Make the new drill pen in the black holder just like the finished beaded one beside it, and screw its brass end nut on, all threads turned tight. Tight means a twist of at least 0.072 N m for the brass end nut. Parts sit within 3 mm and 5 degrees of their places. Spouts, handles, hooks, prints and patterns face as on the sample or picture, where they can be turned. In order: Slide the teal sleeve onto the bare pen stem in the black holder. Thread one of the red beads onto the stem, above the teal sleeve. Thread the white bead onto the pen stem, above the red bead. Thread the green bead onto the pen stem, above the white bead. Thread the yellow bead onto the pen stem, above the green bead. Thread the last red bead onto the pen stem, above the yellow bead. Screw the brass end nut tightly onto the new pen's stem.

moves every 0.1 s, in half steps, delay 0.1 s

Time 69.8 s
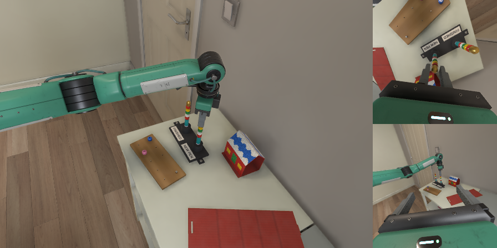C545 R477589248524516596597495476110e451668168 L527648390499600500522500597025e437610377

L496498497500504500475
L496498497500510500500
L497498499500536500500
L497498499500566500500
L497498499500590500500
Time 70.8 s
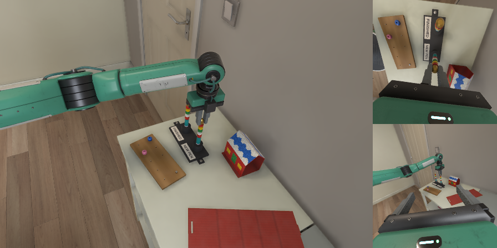C545 R477589248524516596597495476110e451668168 L527648390499600501599501516015e436607379

L499498498502610499500
L499498498501612497500
L499496498501612497500
L499496498501610497500
L499496498502612499500
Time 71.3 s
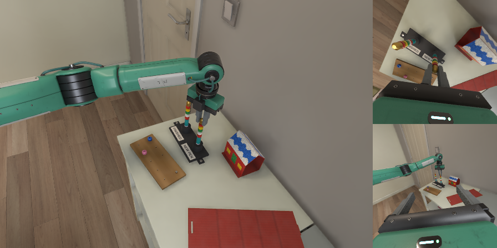C545 R477589248524516596597495476110e451668168 L527648390500600501572501430015e435605381

L497496499502612499500
L497496499500612500500
L497496499500610500500
L499496498502610499500
L497496499501612497500
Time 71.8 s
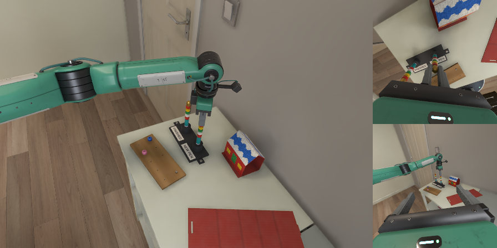C545 R477589248524516596597495476110e451668168 L527648390501600500466500406015e434602382

L497498499501612497500
L497498499502606499500
L499498498502580499500
L499496498502552499500
L499496498502540499500
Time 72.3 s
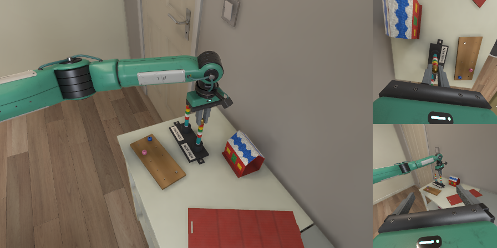C545 R477589248524516596597495476110e451668168 L527648390500600499406500467015e434601382

L497496499501538497500
L497496499501536497500
L499496498502542499500
L499498498502566499500e509502491
L499498498502594499500
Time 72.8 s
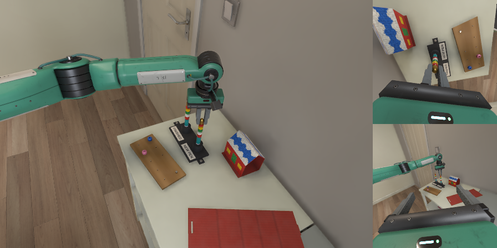C545 R477589248524516596597495476110e451668168 L527648390500600499400500506015e434600382

L497498499501608497500
L497496499501610497500
L499496498502598499500
L498496496500580500510
L496496497500548500500
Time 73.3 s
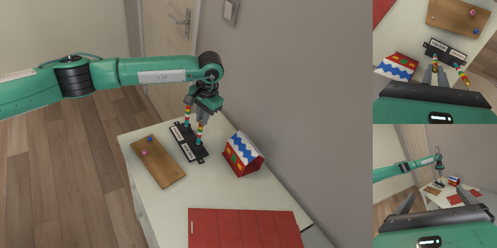C545 R477589248524517596597495476110e451668168 L527648390499600499440500580015e434599382

hold
L497498499500470500500
L499498498500430500500
L499498498500406500500
L498498496500394500500
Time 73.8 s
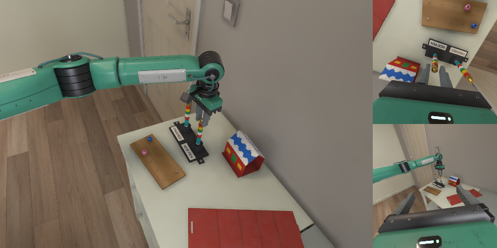C545 R477589248524516596597495476110e451668168 L527648390499600499437500578025e434599382

L496498497498388501500
L497498499498390501500
L497498499500390500500e505516493
L499498498500390500500
L499498498500388500500
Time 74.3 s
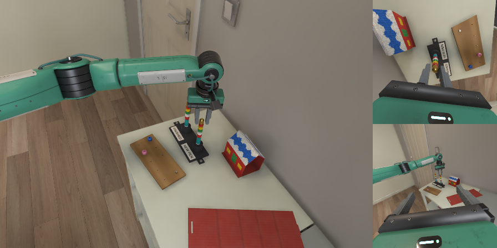C545 R477589248524516596597495476110e451668168 L527648390500600499401500488025e434601382

L497498499500388500500
L496498497498388501500
L496496497498388501500
L499496498500390500500
L499498498500390500500
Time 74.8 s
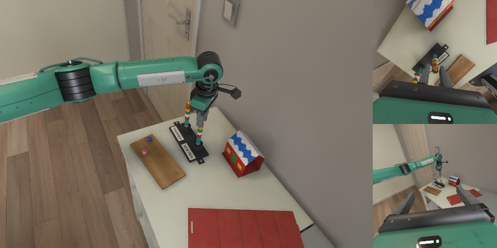C545 R477589248524516596597495476110e451668168 L527648390501600500461500408025e434603382

L497498499500388500500
L496498497500388500500
L496498497500388500500
L498498496498388501500
L499498498498388501500
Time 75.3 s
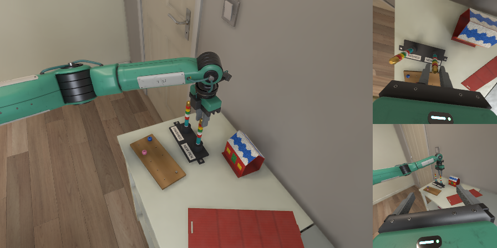C545 R477589248524516596597495476110e451668168 L527648390501600501568500426025e434605381

L497498499500388500500e513512486
L497496499500390500500
L496498497498390501500
L496498497498388501500
L496498497501390502500
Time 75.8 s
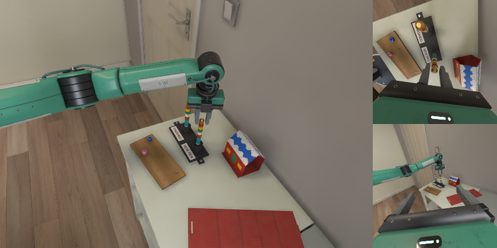C545 R477589248524516596597495476110e451668168 L527648390500600500598500522025e436608379

L497498499501390502500
L499498498498390501500
L497498499498398501500
L496498497500414500500
L496498497500448500500
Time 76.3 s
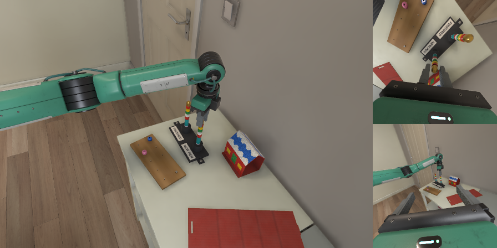C545 R477589248524516596597495476110e451668168 L527648390499600500543501590025e437609378

hold
L499496498
hold
L499496498502502499475
L497498499
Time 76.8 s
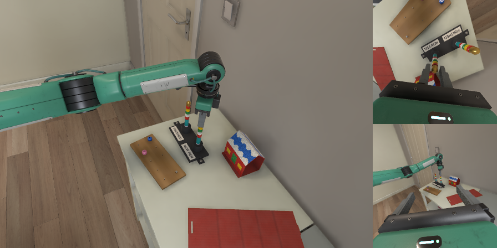C545 R477589248524516596597495476110e451668168 L527648390499600499522501598025e437610377

L497498499500510500500
L497498499500538500500
L496498497500568500500
L496498497500590500500
L497498499502604499500e504496498
